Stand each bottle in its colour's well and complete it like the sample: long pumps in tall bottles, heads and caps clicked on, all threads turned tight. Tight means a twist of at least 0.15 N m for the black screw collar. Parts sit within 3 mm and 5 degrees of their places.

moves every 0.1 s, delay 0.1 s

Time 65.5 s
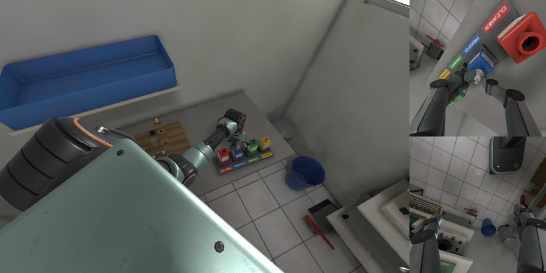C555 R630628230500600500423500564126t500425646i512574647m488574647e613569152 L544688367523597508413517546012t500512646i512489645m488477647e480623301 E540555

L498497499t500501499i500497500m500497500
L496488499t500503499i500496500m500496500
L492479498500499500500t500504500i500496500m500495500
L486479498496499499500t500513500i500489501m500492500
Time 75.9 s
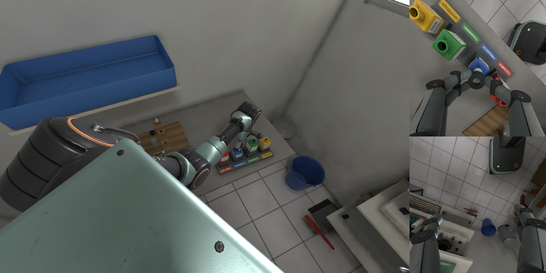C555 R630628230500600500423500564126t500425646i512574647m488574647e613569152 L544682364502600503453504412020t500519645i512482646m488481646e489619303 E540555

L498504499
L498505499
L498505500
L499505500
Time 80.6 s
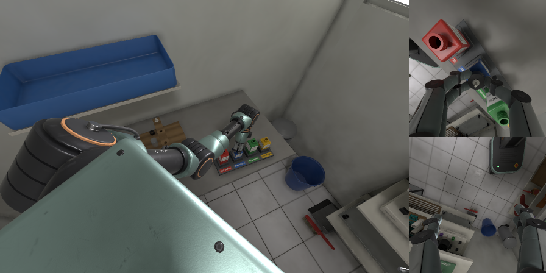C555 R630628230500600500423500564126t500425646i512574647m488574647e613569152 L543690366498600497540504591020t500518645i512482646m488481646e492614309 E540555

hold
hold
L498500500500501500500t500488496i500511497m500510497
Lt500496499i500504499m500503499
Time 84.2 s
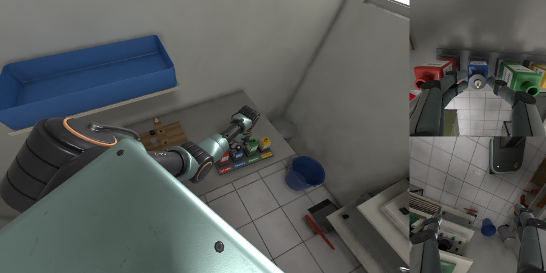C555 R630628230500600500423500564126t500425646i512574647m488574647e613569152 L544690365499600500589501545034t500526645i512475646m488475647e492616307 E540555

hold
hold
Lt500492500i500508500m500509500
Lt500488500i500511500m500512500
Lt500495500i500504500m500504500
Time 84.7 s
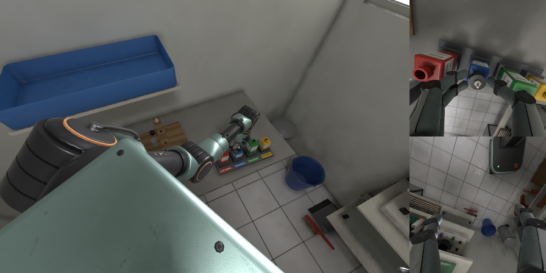C555 R630628230500600500423500564126t500425646i512574647m488574647e613569152 L543690365499600500583501555030t500524645i512477646m488477647e491616307 E540555

Lt500497498i500501499m500503498
Lt500490495i500505497m500508496
Lt500489495i500507497m500509496
L499499500500512499500t500489496i500508498m500510497
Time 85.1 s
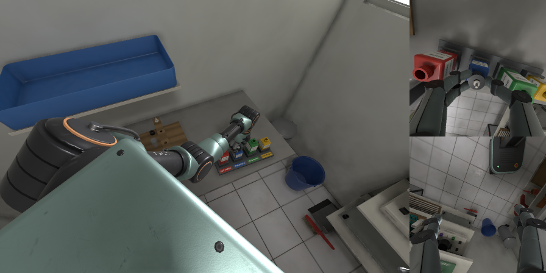C555 R630628230500600500423500564126t500425646i512574647m488574647e613569152 L543690365499600500583501555022t500520645i512481646m488480646e491616307 E540555

L499499499501534499500i500507498
L499499499501551499500
L499499498500558500500
L499499499500559500500t500488496i500508498m500511497
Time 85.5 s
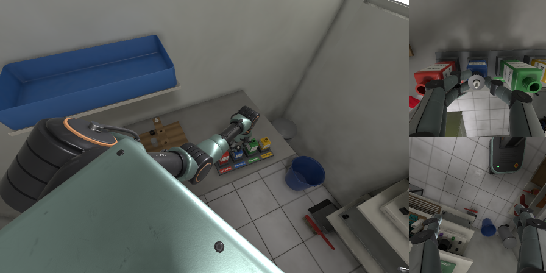C555 R630628230500600500423500564126t500425646i512574647m488574647e613569152 L543690365500600500598500518021t500519645i512482646m488481646e491616306 E540555

L499499499500559500500t500486495i500510497m500513496
L499499499500558500500t500485494i500511496m500514495
L498499499500558500500
L498499499500557500500
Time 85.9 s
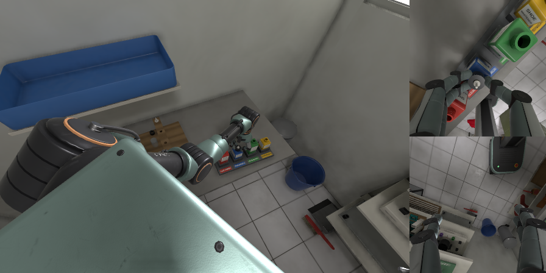C555 R630628229500600500423500564126t500425646i512574647m488574647e613569152 L544690365500600500585500447020t500519645i512482646m488481646e491616306 E540555

L497499499500558500500i500510497
L497499499500558500500
L497499500500557500500
L498499500500558500500
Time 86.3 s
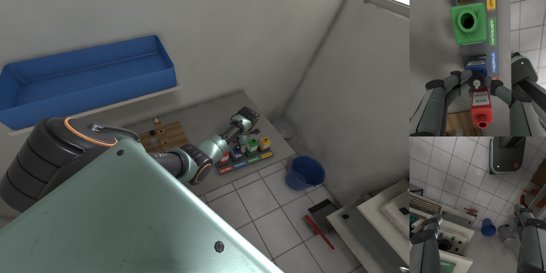C555 R630628230500600500423500564126t500425646i512574647m488574647e613569152 L543690364500600501509501400020t500519645i512482646m488481646e491617306 E540555

L498500500500559500500
L498500500500558500500
L497500500500559500500
L497499500500557500500
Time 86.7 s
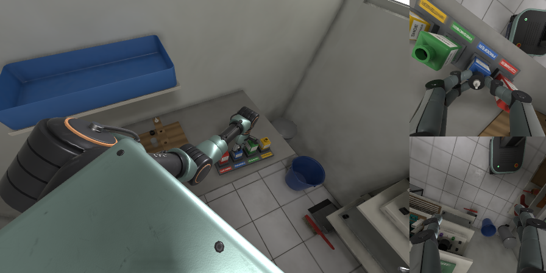C555 R630628230500600500423500564126t500425646i512574647m488574647e613569152 L543690365500600501432501427020t500519645i512482646m488481646e490617306 E540555

L497499501500558500500
L498499501500557501500
L499499501500558501500
L499499501500558500500
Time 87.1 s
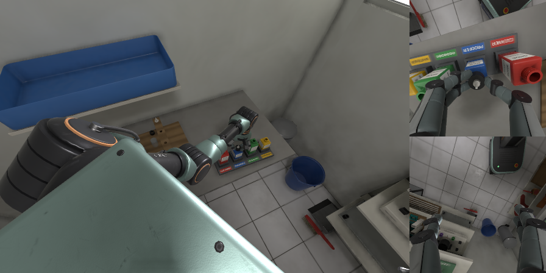C555 R630628230500600500423500564126t500425646i512574647m488574647e613569152 L543690365500600500400500501020t500519645i512482646m488481646e490617306 E540555

L499499501500557500500
L499499501501558500500
L499499501501558500500
L499499500501557500500
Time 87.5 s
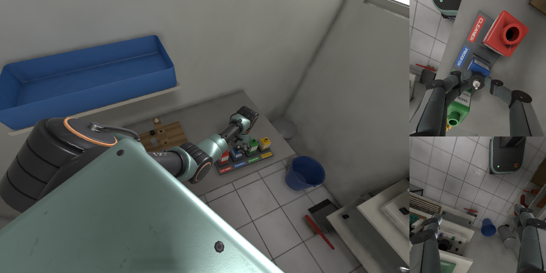C555 R630628230500600500423500564126t500425646i512574647m488574647e613569152 L543690365500600500433500575020t500519645i512482646m488481646e491616307 E540555

L499499500500558500500
L500499500500557500500
L500499501501557500500
L499499500501545500500
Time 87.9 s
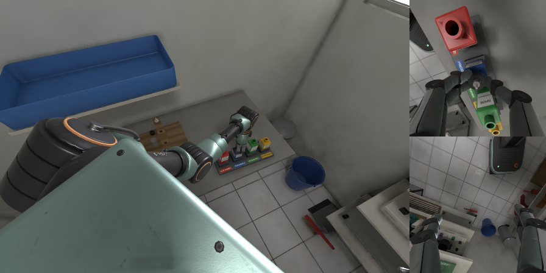C555 R630628230500600500423500564126t500425646i512574647m488574647e613569152 L543690365500600500510500599020t500519645i512482646m488481646e491616307 E540555

L499499499500524500500
Lt500487495i500508497m500511496
Lt500490496i500506498m500509497
hold
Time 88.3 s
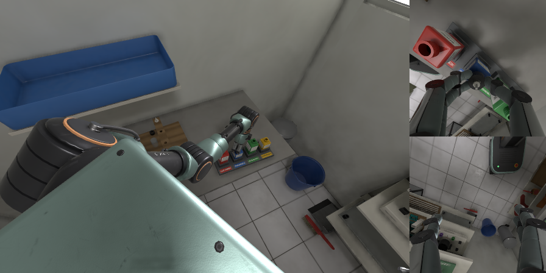C555 R630628230500600500423500564126t500425646i512574647m488574647e613569152 L543690365500600500549500587020t500519645i512482646m488481646e491616307 E540555

L498499500501500500500t500495498i500503499m500505498
L498499500501501500500t500499500i500501500m500501500
Lt500501500i500499500m500499500
L499499500500500500500t500502500i500497500m500497500
L499499500500487500500t500503500i500496500m500496500
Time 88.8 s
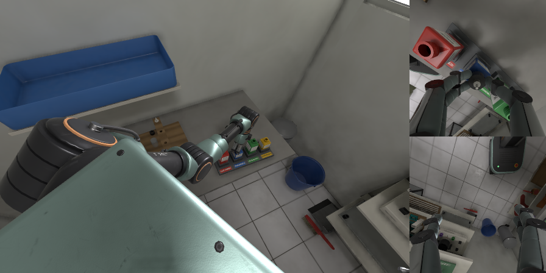C555 R630628230500600500423500564126t500425646i512574647m488574647e613569152 L543690366500600501550499587023t500521645i512481646m488480646e491616307 E540555

L498499500500465499500
L497499499500448499500
L497499499500443500500
L498499500500443500500t500501500i500499500
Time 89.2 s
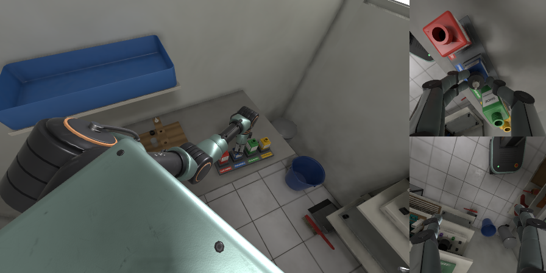C555 R630628229500600500423500564126t500425646i512574647m488574647e613569152 L543690365501600501519499598029t500523645i512478646m488476646e491616306 E540555

L498499500500443499500t500502500i500498500m500499500
L498499500500441499500
L498499499500442499500
L498499499500443500500
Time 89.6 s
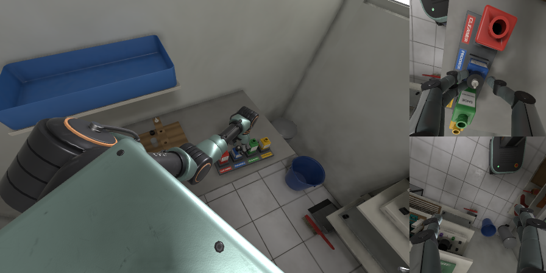C555 R630628230500600500423500564126t500425646i512574647m488574647e613569152 L543690365500600501432500574032t500525645i512476646m488476646e490617306 E540555

L498499498500443500500
L498499499500443499500
L499499499500443499500
L499500499500442499500
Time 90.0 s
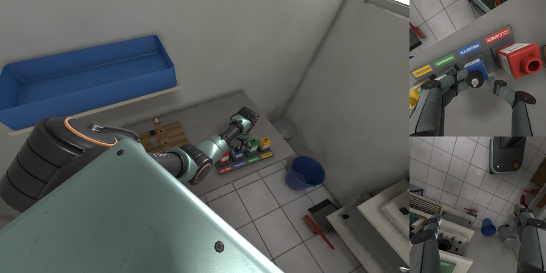C555 R630628230500600500423500564126t500425646i512574647m488574647e613569152 L543690365500600501400500501033t500526645i512476646m488475647e490617306 E540555

L499499499500441499500
L499499499500442499500
L499499499499441499500
L499499499499442499500
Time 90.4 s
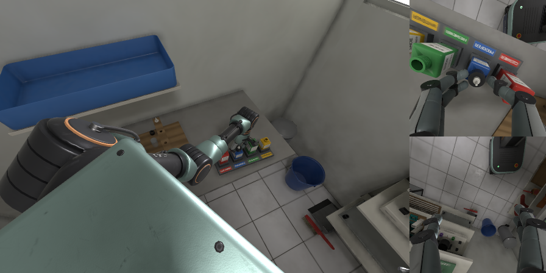C555 R630628230500600500423500564126t500425646i512574647m488574647e613569152 L543690365500600501432501426033t500526645i512476646m488475647e490617306 E540555

L499499499500442500500
L500499500500442500500
L500499500500441500500
L499499500500442499500
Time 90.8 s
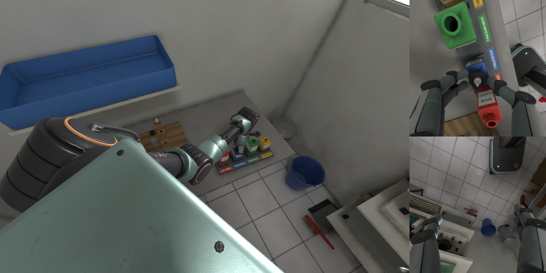C555 R630628230500600500423500564126t500425646i512574647m488574647e613569152 L543690365500600500509500400033t500526645i512476646m488475647e491617306 E540555

L499499500501442499500
L499499500500442500500
L500499500500442500500
L499499501500442499500
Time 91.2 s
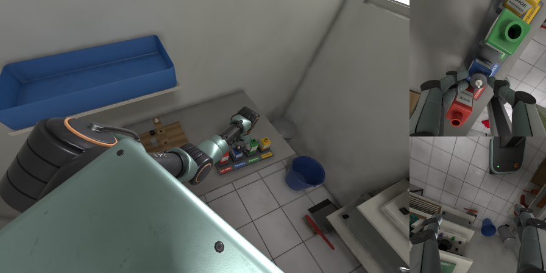C555 R630628230500600500423500564126t500425646i512574647m488574647e613569152 L543690365500600500579500439033t500526645i512476646m488475647e491616306 E540555

L499499501500443499500
L498499501500443500500
L498499501500442500500
L498499500500454500500
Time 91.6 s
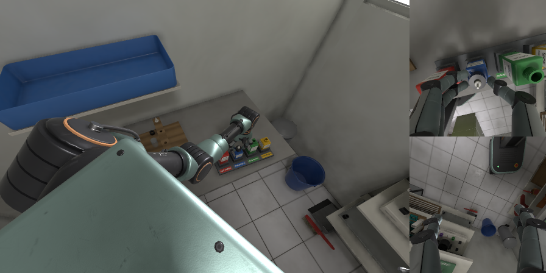C555 R630628230500600500423500564126t500425646i512574647m488574647e613569152 L544690365500600500598500517033t500526645i512476646m488475647e491616307 E540555

L498499500500476500500
hold
hold
hold
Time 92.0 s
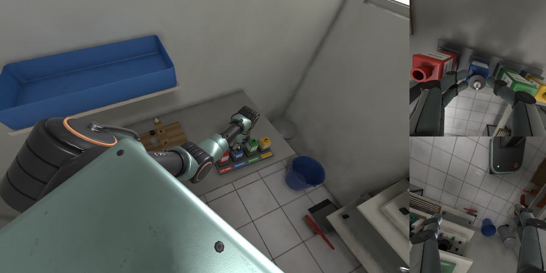C555 R630628230500600500423500564126t500425646i512574647m488574647e613569152 L544690365500600500583500556033t500526645i512476646m488475647e491616307 E540555

Lt500492500i500507500m500508500
Lt500489500i500511500m500512500
L499499499t500495500i500504500m500504500
Lt500496498i500501499m500503498
Lt500490495i500504498m500508496
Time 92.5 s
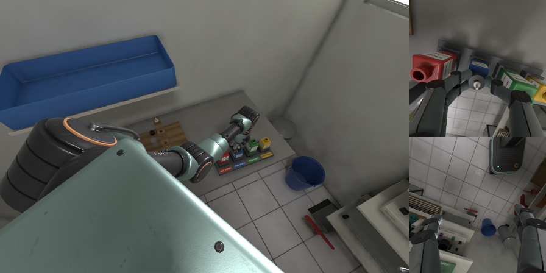C555 R630628230500600500423500564126t500425646i512574647m488574647e613569152 L544690365500600500583500556022t500521646i512482646m488480648e491616307 E540555

Lt500484493i500510496m500514495
L499499500500513499500t500486494
L499499499500536499500t500488496i500508498
L499499499500552500500t500491497i500506499m500511497
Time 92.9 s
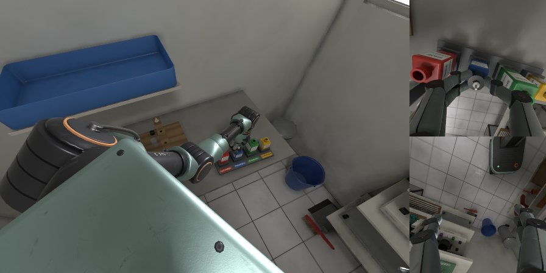C555 R630628230500600500423500564126t500425646i512574647m488574647e613569152 L544690365500600500586500551020t500519644i512482645m488480646e491616307 E540555

L499499498500556500500t500489496
L499499499500558500500t500487495i500508497m500512496
L498500499500558500500t500486495i500509497m500514496
L498499499500558500500t500485494i500510497m500515495
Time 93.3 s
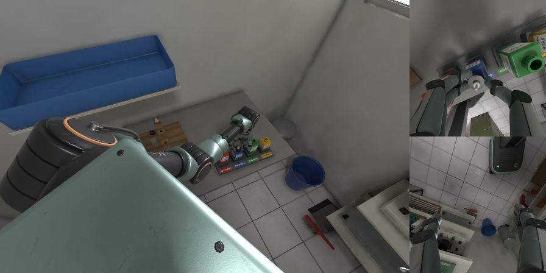C555 R630628230500600500423500564126t500425646i512574647m488574647e613569152 L544690365500600500599500486021t500519645i512483646m488480646e491616306 E540555

L498499498500559499500i500509497
L498499499500558499500m500514495
L497499500500558500500
L497499500500557500500
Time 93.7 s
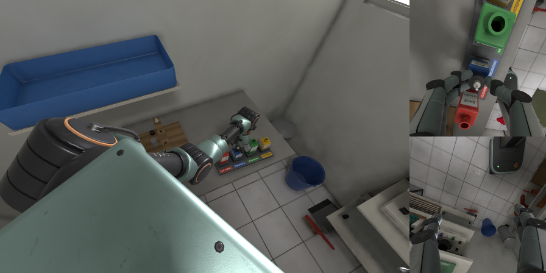C555 R630628230500600500423500564126t500425646i512574647m488574647e613569152 L544690364501600500547500412020t500519645i512483646m488480647e491617306 E540555

L498500500500558500500
L498500500500557500500
L497500500500558500500
L497500500500558500500
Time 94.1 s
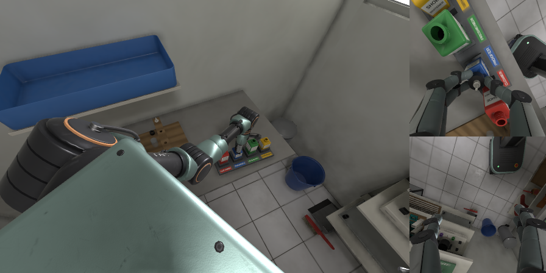C555 R630628230500600500423500564126t500425646i512574647m488574647e613569152 L543690365500600500477500403020t500519645i512483645m488480646e491617306 E540555

L497500500500558500500
L498500500500557500500
L498499501500558500500
L498499501500559500500
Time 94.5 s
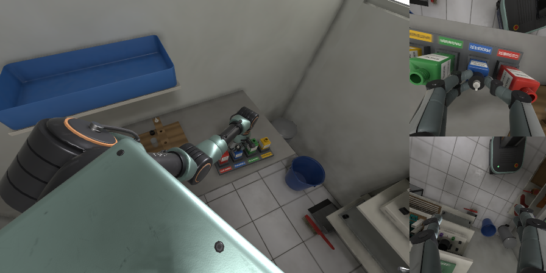C555 R630628230500600500423500564126t500425646i512574647m488574647e613569152 L543691365500600500408500460020t500519645i512483645m488480646e490617306 E540555

L498499501500558500500
L499499501501558500500
L499499501501557500500
L499500500500557500500
